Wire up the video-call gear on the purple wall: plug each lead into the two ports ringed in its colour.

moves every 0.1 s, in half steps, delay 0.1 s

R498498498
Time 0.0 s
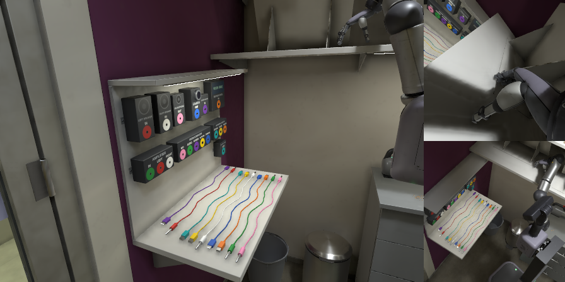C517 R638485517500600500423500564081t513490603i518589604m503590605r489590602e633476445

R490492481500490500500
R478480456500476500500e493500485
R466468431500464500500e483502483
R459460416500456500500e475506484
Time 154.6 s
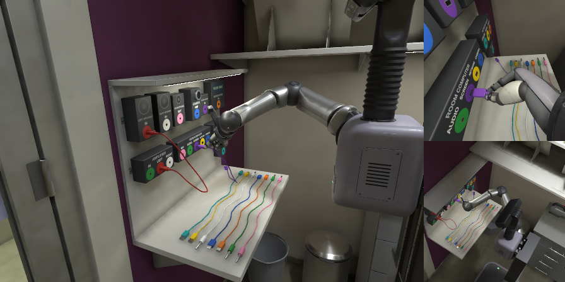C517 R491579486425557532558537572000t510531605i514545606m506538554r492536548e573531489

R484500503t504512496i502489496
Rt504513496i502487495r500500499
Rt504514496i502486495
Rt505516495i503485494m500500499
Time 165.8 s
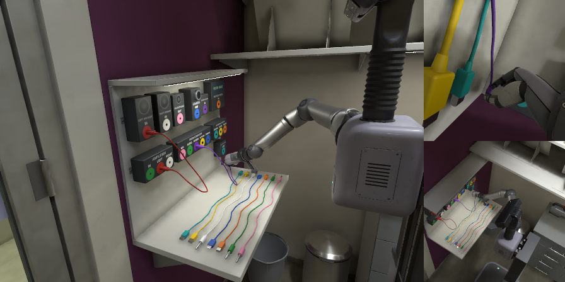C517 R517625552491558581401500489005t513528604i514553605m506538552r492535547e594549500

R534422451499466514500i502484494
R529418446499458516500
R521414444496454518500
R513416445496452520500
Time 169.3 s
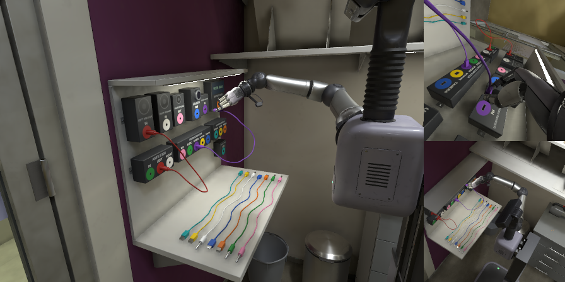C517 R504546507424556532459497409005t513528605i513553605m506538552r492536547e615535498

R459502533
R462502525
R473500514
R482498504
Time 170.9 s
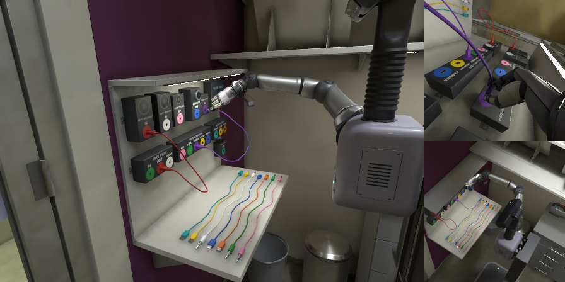C517 R497546512424555533459498409005t512527604i513552605m506538552r492536547e607532498

Rt501518494i503483494
R496498500t502525489i504476489
R494496501t503526489i505475489
R494496501498498502500t503526488
R494498501494498503500i503475488
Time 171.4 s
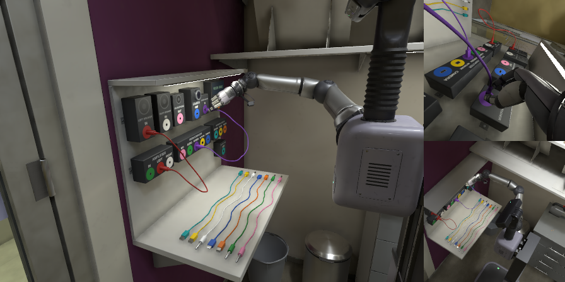C517 R496546512424555533459498409005t512528604i514552605m506538552r492536547e607532498

R494500503500496502500
R492500505508496497500
R492500505508496497500
R492500503498498502500
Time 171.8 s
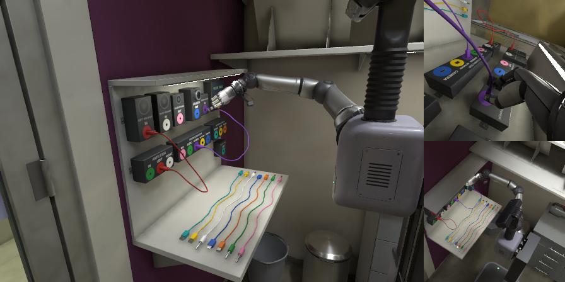C517 R496546513423555532461498408005t512528604i514552605m506538552r492536547e606532498

hold
R492502503498500502500
hold
hold
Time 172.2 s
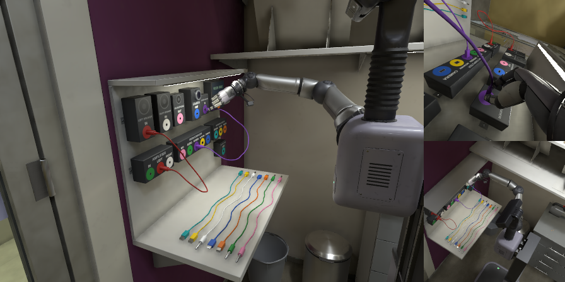C517 R496546513422555531462497408005t511528604i514552605m506538552r492536547e606532498

Rt505526489
hold
hold
hold
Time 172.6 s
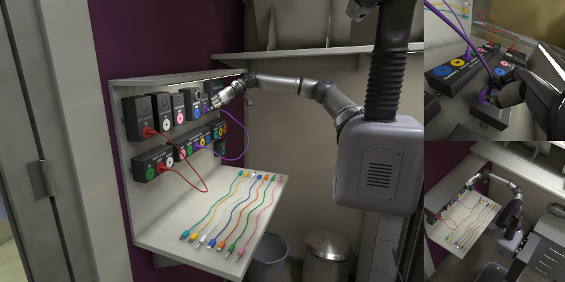C517 R496546513422555531462498408005t512528604i514552605m506538552r492536547e606532498

hold
R494502499t505526489i503477489
R496502498498500502500t505525490i503478490
R498502498496500502500
R498502500494502503500t505523491i503480492
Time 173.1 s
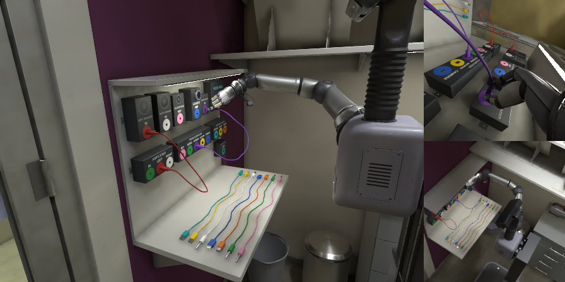C517 R496546513422555531462498408005t512527604i514552605m506538552r492536547e606532498

R498502502496502502500
R498500502498504502500
R496500502500506500500t502522491
R494500499500508500500
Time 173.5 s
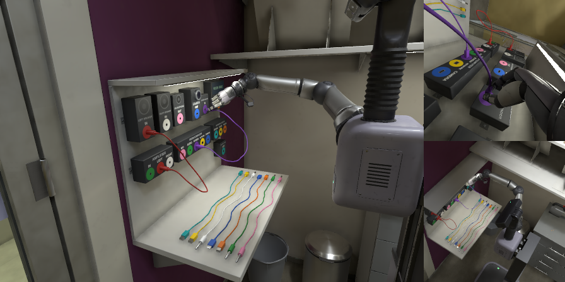C517 R496546513422555530461495408005t514528605i513552605m506538552r492536547e606533498

R492502499498508500500
R492500499496508502500
R490500501498506502500
R490500501502504500500
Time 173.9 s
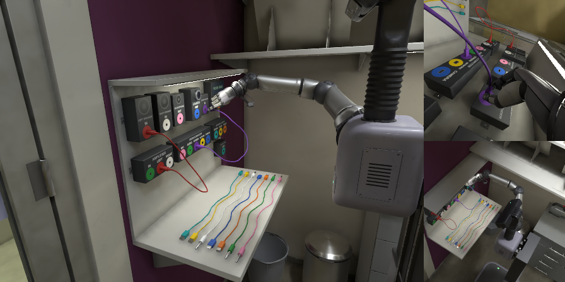C517 R496546513423555532458494409005t514528604i513552605m506538552r492536547e607533498

R490502501
hold
hold
Rt500521492i503480492
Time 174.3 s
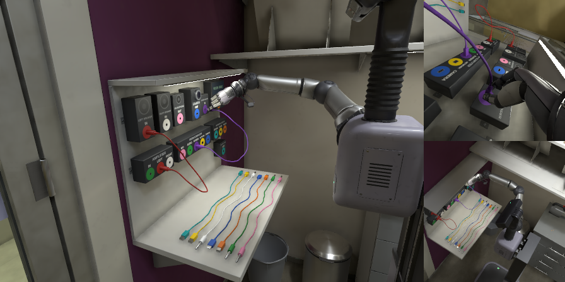C517 R496546513423554534457495410005t515528604i513552605m506538552r492536547e607532498

hold
hold
R492502503500500498500
R490502501504496496500t502530486i506472486
R488502501508492495500t502533483i506470483
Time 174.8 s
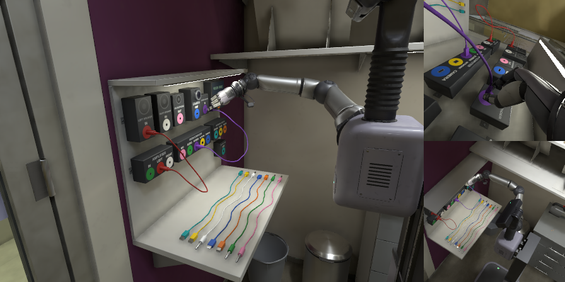C517 R496546513423554534457495410005t514528604i513552605m506538552r492536547e607532498

R488502503504492498500i506469483
R486502505498492502500
R484502505500494500500i506469483
R484502503506494497500
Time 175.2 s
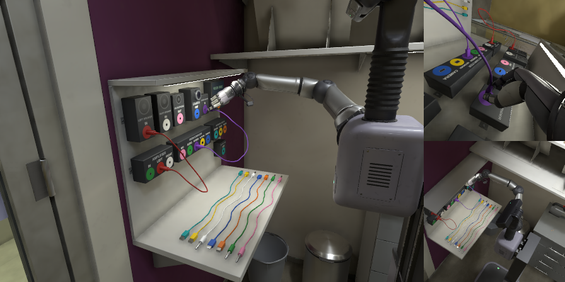C517 R496546513423555532460497408004t514528604i514552605m506538552r492536547e605532498

R484504503506496497500
R484504503502498500500
R484506503
hold
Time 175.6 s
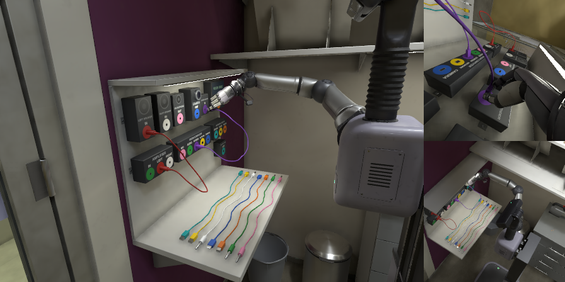C517 R496546513422555531462499407004t515528604i513552605m506538552r492536547e604531497

hold
hold
hold
R488504501506502497500
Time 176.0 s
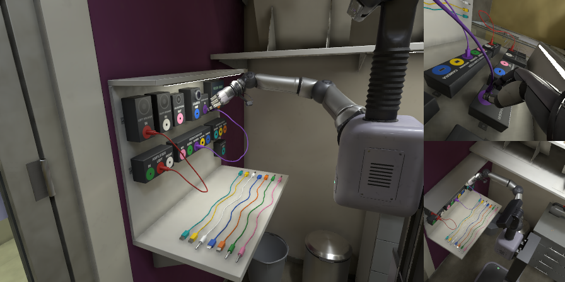C517 R496546513422554531462498407004t515528604i513552605m506538552r492536547e604532498

R490502499511504493500
R488502499502502498500
R488502501492500503500t500533483
R486504501498496502500
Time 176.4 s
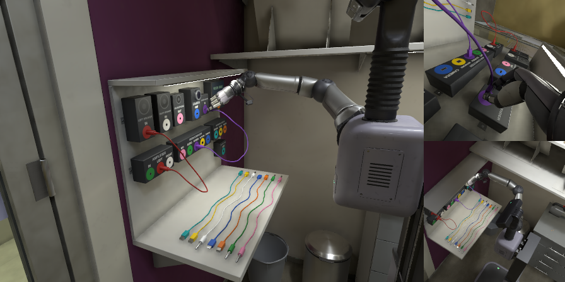C517 R496546513423555533461501408004t515528604i513552605m506538552r492536547e604531497

R484504501513496493500
R482506500519496490500
R484506503515498493500
R486504505496498502500
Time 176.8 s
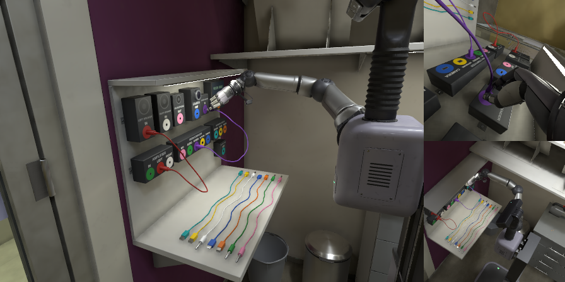C517 R495546513424555534463506407004t515528604i513552605m506538552r492536547e603530497

R486504505481498508500
R486502505485498507500
R484502503498500502500
R484500501506500499500
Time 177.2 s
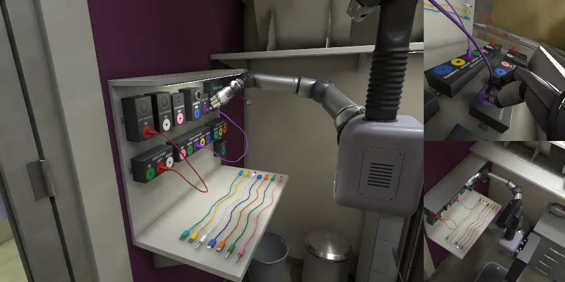C517 R495546513422555530464500407004t514528604i513552605m506538552r492536547e603531497

R484502501
Rt499533483i506469482
hold
hold
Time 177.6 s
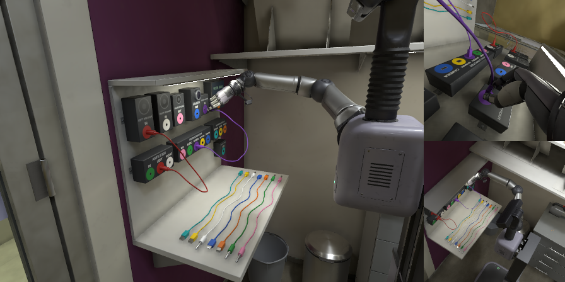C517 R495546513423555532464502407004t514528604i513552605m506538552r492536547e603531497

R484504503498500502500t501538477i507464476
R482504502496500502500t501539476i507463475
R480506502500500500500
R478506502504498498500t501539476i507462475
